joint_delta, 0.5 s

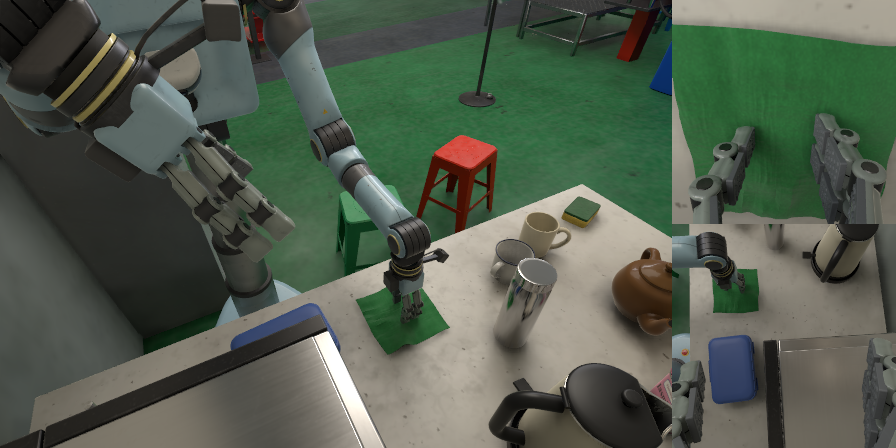R joints 83 -15 40 29 -107 118, 643 39 543, 6 53 -85, 100 -2 6, 104. L joints 24 8 61 8 -84 -93, 497 315 15, 0 0 -100, 100 2 0, 44. Torso joints 602. Camera 939 10 768, -70 25 -67, 39 92 -7

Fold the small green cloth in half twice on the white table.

R500500499500500500499 L502499490499509499500
